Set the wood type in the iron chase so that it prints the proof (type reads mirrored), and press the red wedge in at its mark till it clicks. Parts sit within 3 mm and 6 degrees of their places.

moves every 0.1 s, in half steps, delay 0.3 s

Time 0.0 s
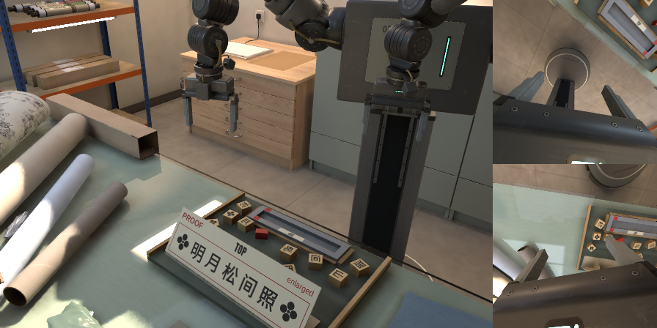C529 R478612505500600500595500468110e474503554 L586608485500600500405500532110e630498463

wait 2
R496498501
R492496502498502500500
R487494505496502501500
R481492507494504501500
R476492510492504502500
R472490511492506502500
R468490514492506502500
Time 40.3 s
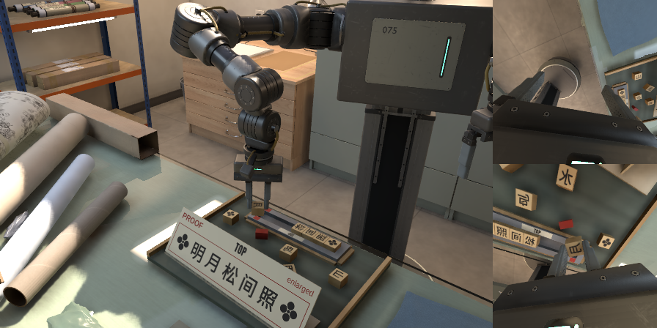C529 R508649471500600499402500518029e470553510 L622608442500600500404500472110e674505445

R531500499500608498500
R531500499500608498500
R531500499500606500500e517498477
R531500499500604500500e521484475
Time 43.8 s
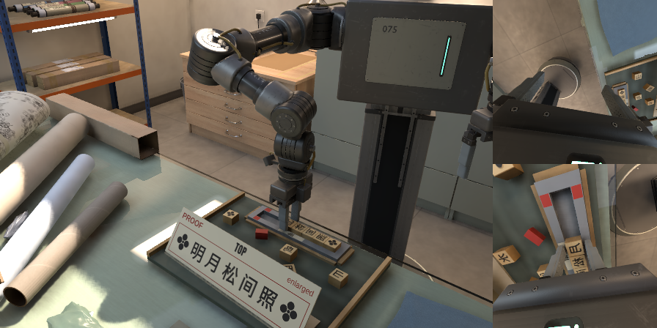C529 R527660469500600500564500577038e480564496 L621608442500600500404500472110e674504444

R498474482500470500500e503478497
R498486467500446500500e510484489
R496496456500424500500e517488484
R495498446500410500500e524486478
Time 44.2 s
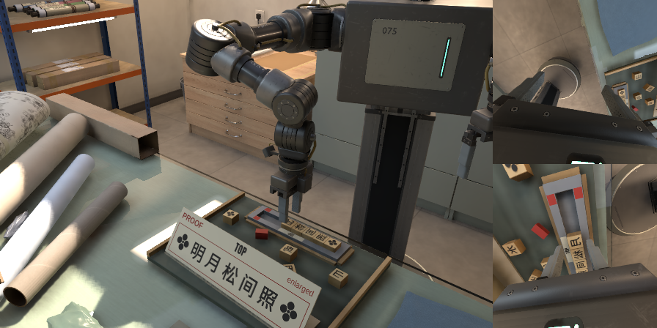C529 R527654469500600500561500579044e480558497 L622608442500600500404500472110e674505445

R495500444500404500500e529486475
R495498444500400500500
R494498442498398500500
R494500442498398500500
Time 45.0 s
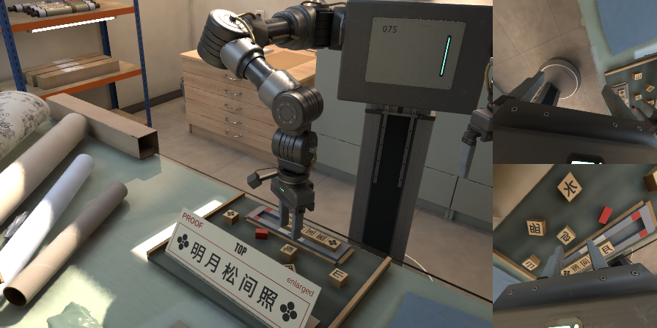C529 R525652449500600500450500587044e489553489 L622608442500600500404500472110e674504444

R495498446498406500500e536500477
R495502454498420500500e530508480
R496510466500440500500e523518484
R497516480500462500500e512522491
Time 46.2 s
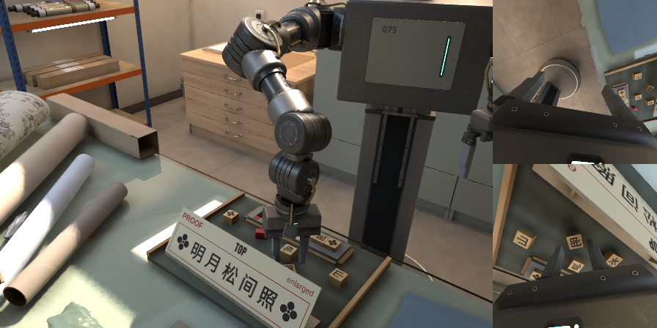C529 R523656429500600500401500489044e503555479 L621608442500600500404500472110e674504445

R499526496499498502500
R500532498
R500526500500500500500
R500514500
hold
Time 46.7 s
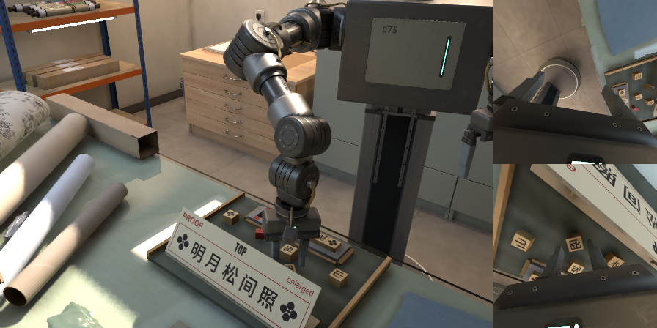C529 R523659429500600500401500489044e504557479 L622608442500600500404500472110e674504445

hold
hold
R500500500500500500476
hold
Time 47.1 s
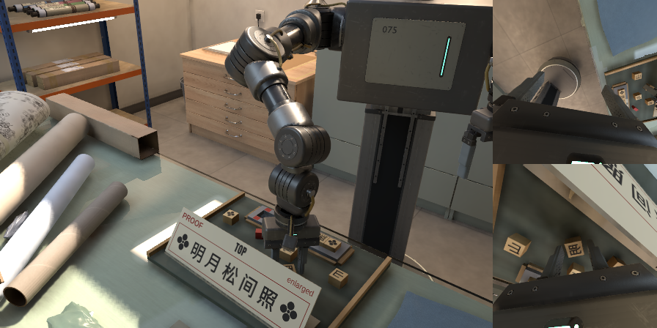C529 R523662429500600500401500489044e505560478 L621608442500600500404500472110e674504445

hold
hold
hold
hold
R500494500
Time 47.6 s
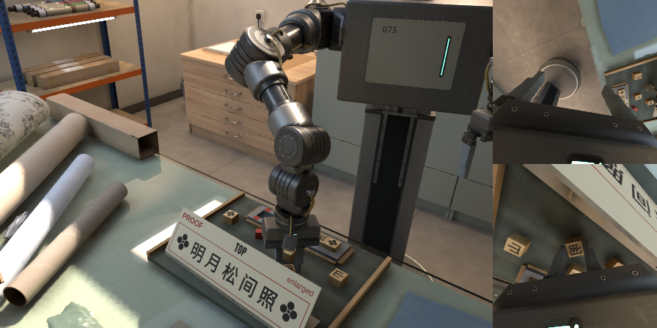C529 R523662429500600500401500489029e505560478 L621608442500600500404500472110e674504445

R500486502
R500472500
R502458500
R500450502500502500500
R500452508500508500500
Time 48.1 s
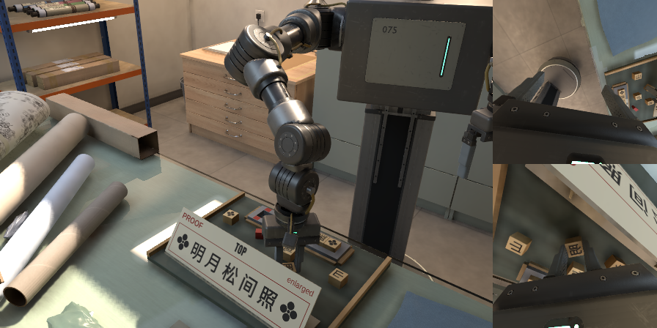C529 R523661429500600500401500489029e504559479 L621608442500600500404500472110e674504445

R498464519500526500500
R498480533500548500500
R497492548500570500500
R495498559500586500500e450506532
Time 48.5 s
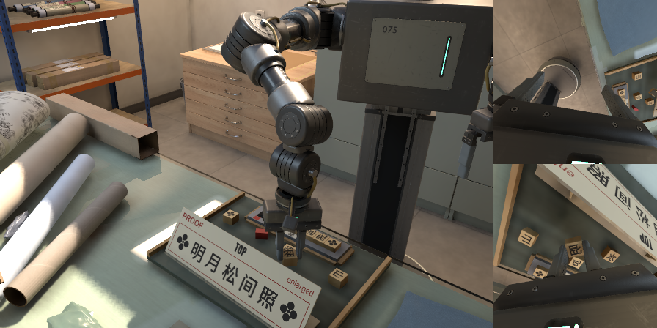C529 R523652430500600499400500493029e502553480 L622608442500600500404500472110e674504445

R493500567502596500500e451510534
R496500571501600498500e448516539
R496500571500602498500e450520541
R494500569500604500500e452514540
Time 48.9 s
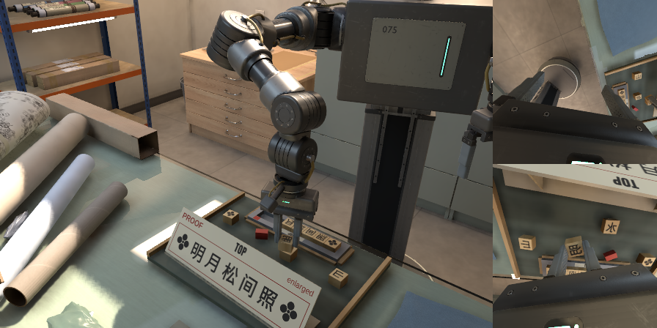C529 R522650440499600499409500542029e494553485 L621608442500600500404500472110e674504445

R494500569502604500500e461510536
R496500569502602500500e467494533
R496500571500602500500e467494535
R496500569500602500500e466502537
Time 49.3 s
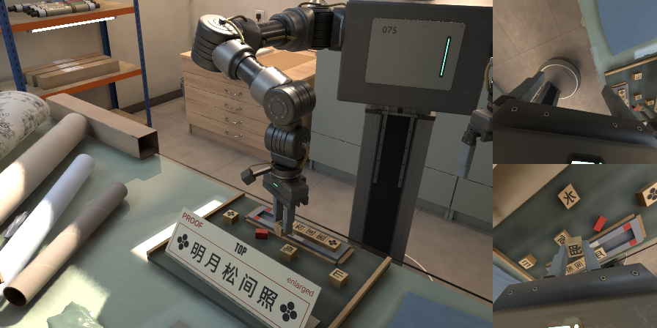C529 R521650454500600499459500591029e484556493 L621608442500600500404500472110e674504445

R497502564500596498500e468508536
R497502556501584498500e478504528
R496508544502564500500e484494518
R498516527502540500500e497496505
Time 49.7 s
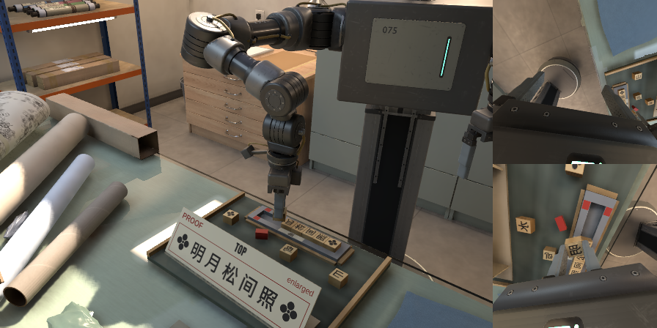C529 R520650468500600499528501596029e477556500 L622608442500600500404500472110e674505445

R501524512500520500500e498504500
R501528504
R500528500
R500522500
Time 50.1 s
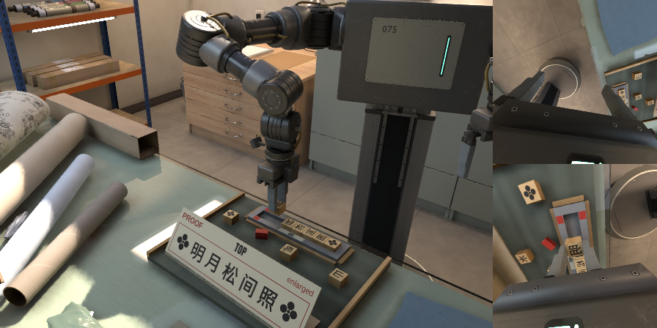C529 R519652475500600500562500578029e474556504 L622608442500600500404500472110e674504444

R500512500
R500506500
hold
hold
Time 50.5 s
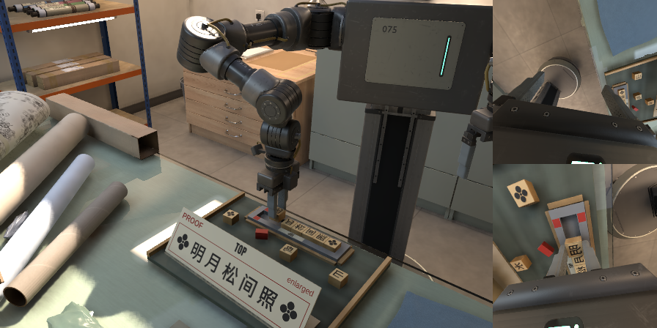C529 R519657476500600500564500577029e474559504 L621608442500600500404500472110e674504444

hold
R500500500
R501504498
R503508495502500500500
R505510495
R505510497
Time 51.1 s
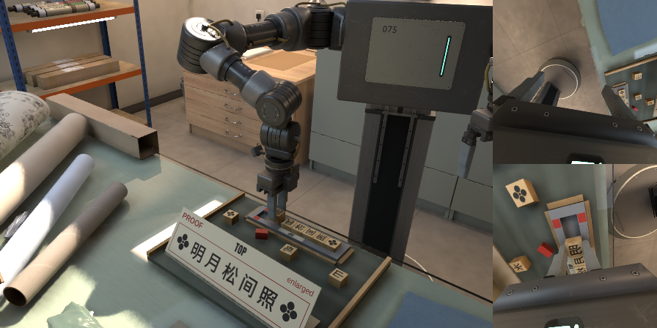C529 R519658475500600500564500577029e474560504 L621608442500600500404500472110e674504444

R505510497
R505510497
R503508497
R502506500500500500510
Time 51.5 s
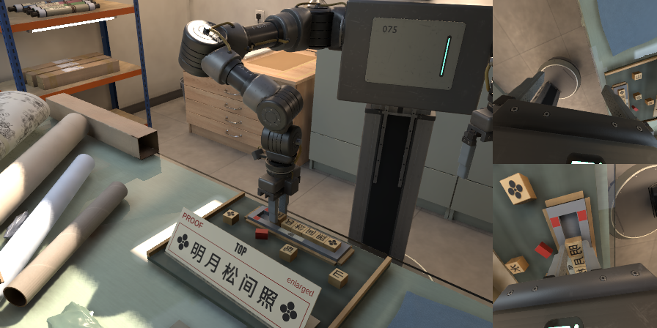C529 R520660475500600501563499577029e475561502 L622608442500600500404500472110e674504444

R500502500500500500509
hold
hold
hold
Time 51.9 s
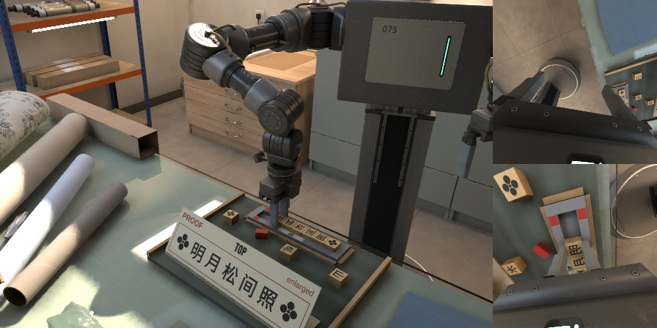C529 R521661474500600501563499577036e476562501 L622608442500600500404500472110e674504444

hold
R500492500
R500480500
R496466501
R484460504500498500506
R445464511500496502500
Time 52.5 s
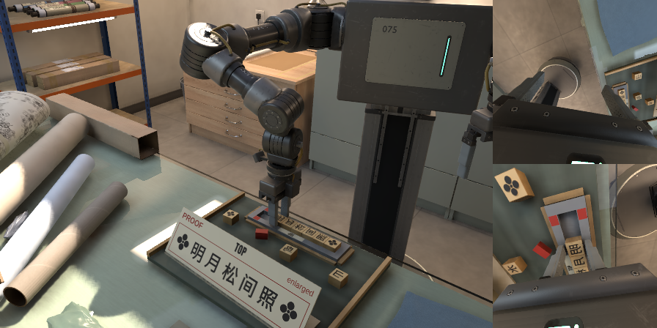C529 R521660474500600501563499577038e476562502 L621608442500600500404500472110e674504444

R406474520500492500500e450472574
R381490526498492500500
R381504526498490500500
R404514521
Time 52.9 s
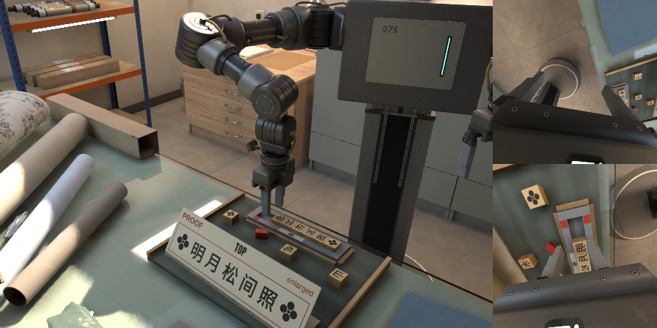C529 R514653475499600501562500578044e472557506 L622608442500600500404500472110e674504444

R439518512500496500500
R472518505
R492512500
R500506498
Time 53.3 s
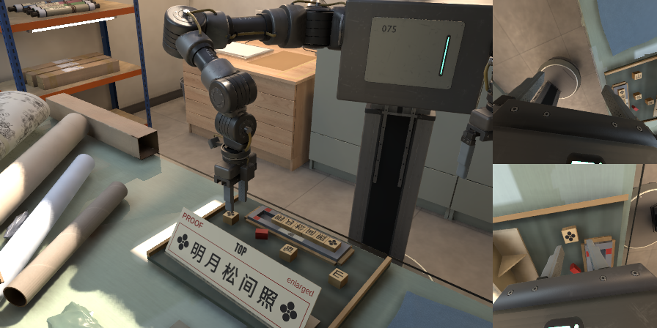C529 R492654480500600500558500582044e462556523 L621608443500600500404501472110e674504444

R500502500
hold
hold
R500514500
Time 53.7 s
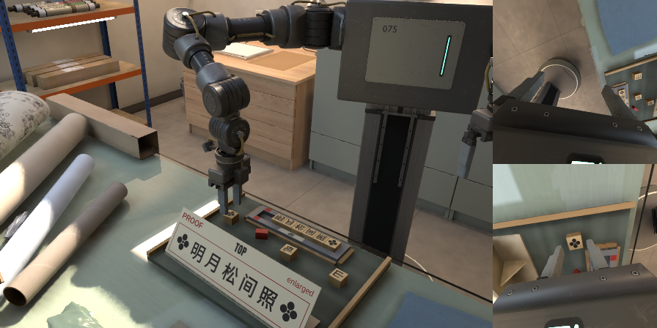C529 R490656480500600500557500582044e461558525 L622608442500600500404500472110e674504444

R500528500500502500500
R500534502
R500526500
R500514500
R500504500
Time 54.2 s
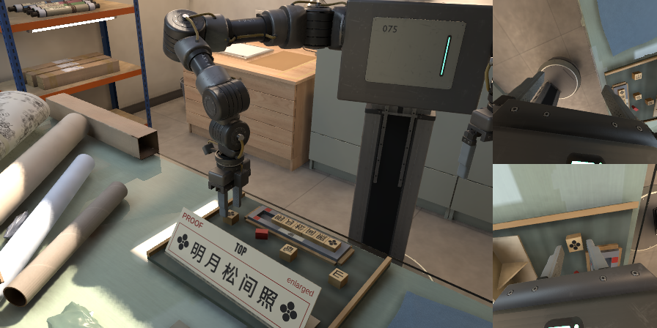C529 R490659480500600500558500582044e461559524 L622608442500600500404500472110e674504444

hold
hold
R500500500500500500476
hold
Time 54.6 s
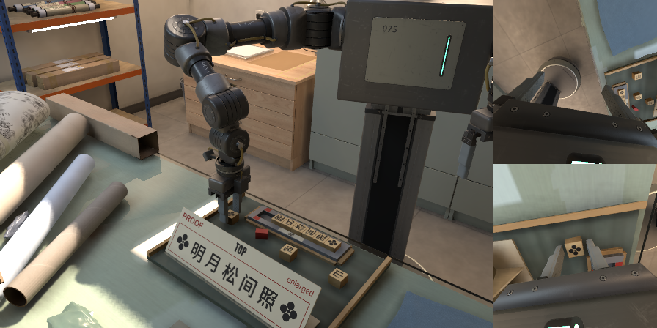C529 R490663480500600500558500582044e462562524 L622608442500600500404500472110e674504444

hold
hold
hold
hold
R500494500
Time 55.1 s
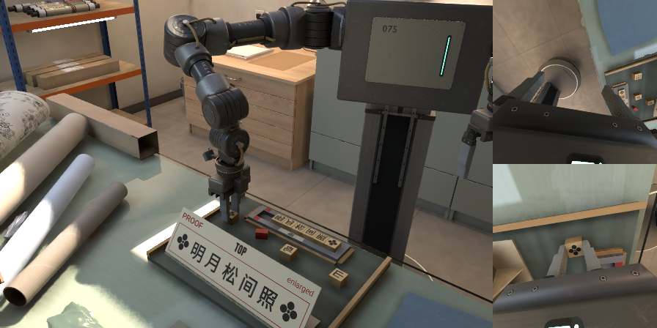C529 R490663480500600500558500582029e462562524 L621608442500600500404500472110e674504444

R500486500
R500472500
R500458502e501472504
R515452501e503466497
R539454501502504500500
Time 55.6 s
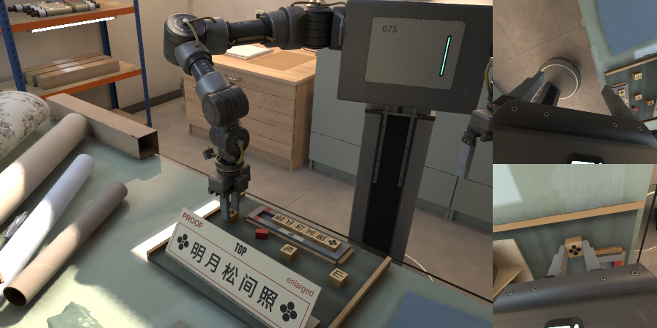C529 R490661480500600500558500582029e462561524 L621608442500600500404500472110e674504444

R564466499502506501500
R586480498500508500500
R590498499500508500500
R581514501500508500500
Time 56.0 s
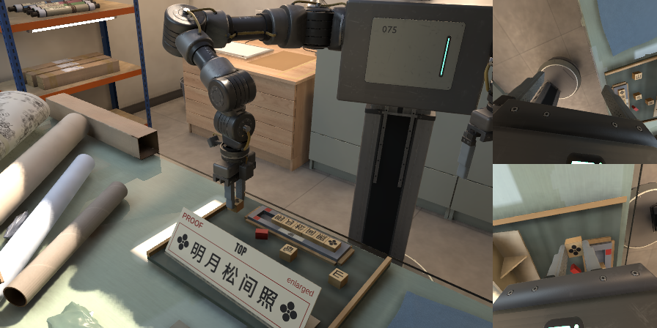C529 R495652480500600500559500580029e462555524 L621608442500600500404500472110e674504444

R556524501
R527530500
R506528501
R500522500
